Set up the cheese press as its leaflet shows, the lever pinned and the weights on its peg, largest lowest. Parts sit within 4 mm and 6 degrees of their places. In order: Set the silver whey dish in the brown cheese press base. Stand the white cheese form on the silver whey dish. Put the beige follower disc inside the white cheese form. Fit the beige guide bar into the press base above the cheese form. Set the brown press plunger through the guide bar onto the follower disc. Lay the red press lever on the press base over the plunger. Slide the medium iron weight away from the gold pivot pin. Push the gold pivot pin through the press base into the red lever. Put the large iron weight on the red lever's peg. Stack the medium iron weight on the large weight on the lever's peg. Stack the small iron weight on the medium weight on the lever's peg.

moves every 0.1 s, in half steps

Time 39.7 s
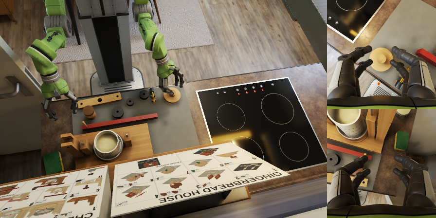C566 R421719337510586450412484456063t518460647i518539647m482539647r482460647e404704434 L538739380542580458428501431044t518530647i518470647m482470647r482530647e496716477

R584500493492516487500t500483500i500518500m500518500r500482500
R600500493490518483500t500483500i500518500m500518500r500482500
R608500492490518483500
R605502484490518483500i500507499m500507499
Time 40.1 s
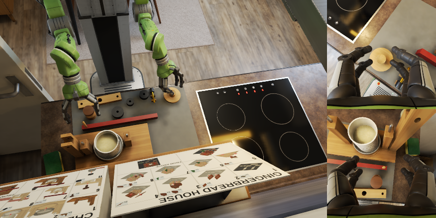C566 R442719335512581443405492468101t518441647i518559647m482559647r482441647e407705433 L538739380542580458428501431044t518530647i518470647m482470647r482530647e497716477

R598504473490518485500
R578508461492514487500
R561508453495508491500
R542510445495504492500
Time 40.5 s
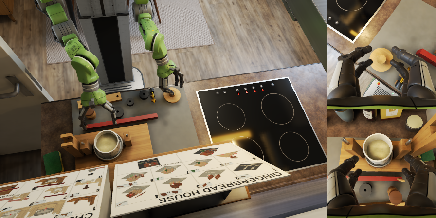C566 R458721326513578439403498477104t518440647i518560646m482560646r482440647e414705426 L538739380542580458428501431044t518530647i518470647m482470647r482530647e496716477

R532510442495504494500
R520510449
R512506462
R504502481498500498500
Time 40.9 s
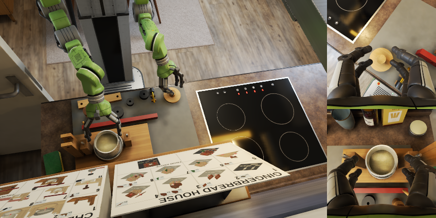C566 R462723316513577437402500479104t518440647i518560646m482560646r482440647e418703418 L538739380542580458428501431044t518530647i518470647m482470647r482530647e496716477

R499498494
hold
hold
R498500502
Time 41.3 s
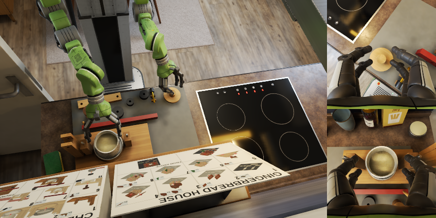C566 R462723316514576437402500479104t518440647i518560646m482560646r482440647e418703418 L538739380542580457428501431044t518530647i518470647m482470647r482530647e496716477

hold
hold
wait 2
R500512498
R501528492
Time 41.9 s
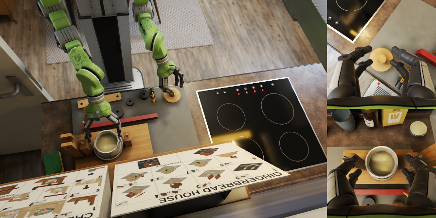C566 R462724315514576437402500479104t518440647i518560646m482560646r482440647e418704418 L538739380542580457428501431044t518530647i518470647m482470647r482530647e496716477

R501540488
R503540488500500500500
R501538490
R501530492
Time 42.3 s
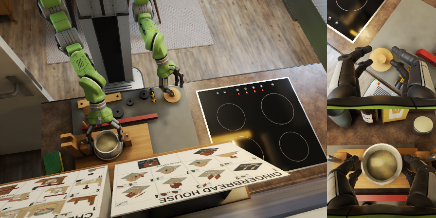C566 R463732312513577437402500479104t518440647i518560646m482560646r482440647e419706417 L538739380542580458428501431044t518530647i518470647m482470647r482530647e496716477

R499522494
R500518496
R500510498
hold
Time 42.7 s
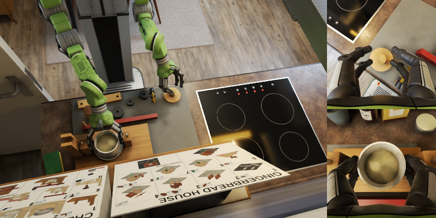C566 R463736311513577437402500479103t518440647i518560646m482560646r482440647e419707416 L538739380542580457428501431044t518530647i518470647m482470647r482530647e496716477

hold
Rt500504499i500497500m500497500r500502499
Rt500506499i500495500m500494500r500507499
Rt500505500i500494500r500504500
Ri500494500m500494500r500506500
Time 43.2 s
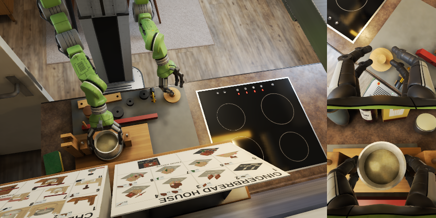C566 R463736311513577437402500479095t518445646i518556646m482556646r482445646e419707416 L538739380542580458428501431044t518530647i518470647m482470647r482530647e496716477

Rt500502501i500493501m500493501r500508501
Rt500513501i500479500m500477500r500523500
Rt500524499i500464497m500463497r500537496
Rt500526499i500463496m500461496r500539495
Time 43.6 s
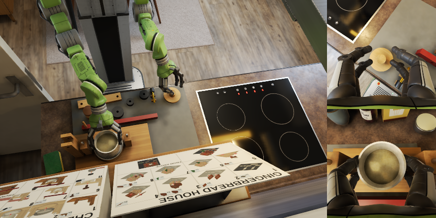C566 R463736311513577437402500479089t519447647i518552647m482553647r482448647e419707416 L538739380542580458428501431044t518530647i518470647m482470647r482530647e496716477

Rt500522499i500466497m500465497r500536496
Rt500519500i500470498m500468498r500531498
Rt500516500i500473498m500472498r500528498
Rt500514500i500477499m500475499r500524499
Rt500512501i500479500m500478500r500522500
Rt500511501i500481500m500480500r500520500
Rt500510500i500483500m500481500r500518500
Rt500510500i500484500m500482500
hold
Rr500518500
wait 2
R498496502
R498494502502500500500
R500494500504500498500
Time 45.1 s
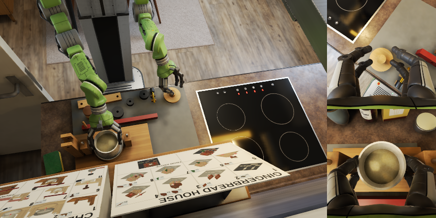C566 R463736311513577438402500479090t519446647i518552647m482553647r482447647e419707416 L538739380542580458428501431044t518530647i518470647m482470647r482530647e496716477

R500494500506500495500
hold
R498496502
R498500502500500500500
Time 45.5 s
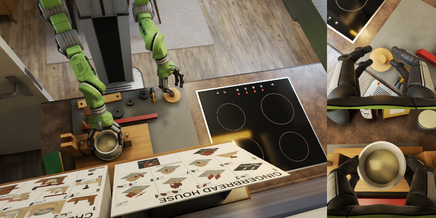C566 R463736311515579440402502479090t519446647i518552647m482553647r482447647e419706415 L538739380542580458428501431044t518530647i518470647m482470647r482530647e496716477

R498502502
R498502502
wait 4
R498502504
hold
hold
hold
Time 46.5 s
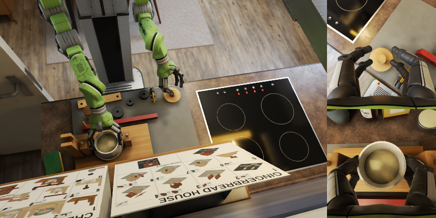C566 R463737311515579440402502479090t519446647i518552647m482553647r482447647e419706415 L538739380542580458428501431044t518530647i518470647m482470647r482530647e496716477

R496502504 L502516500
R497502506t500507501i500488501m500487501r500514501 L504534498498498500500
Rt500503500i500496500m500496500r500505500 L506540497
Rt500499500i500501500m500501500r500499500 L506536497
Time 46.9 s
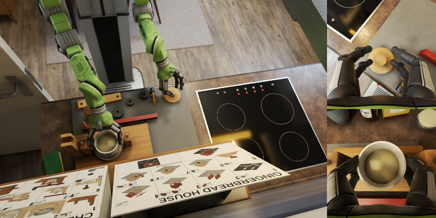C566 R463737311515579440402502479091t519445647i518553647m482554647r482447647e419706415 L539744379542580457429500430044t518530647i518470647m482470647r482530647e496717478

R498498502t500499500i500501500m500501500r500499500 L506530497
R498494504t500498500i500501500m500501500r500498500 L504524496t500497500i500503500m500503500r500497500
R497480510t500498500i500502500m500502500r500498500 L502514498t500492500i500509500m500509500r500491500
R494464523t500496500i500504500m500504500r500496500 Lt500498499i500504499m500504499r500496499
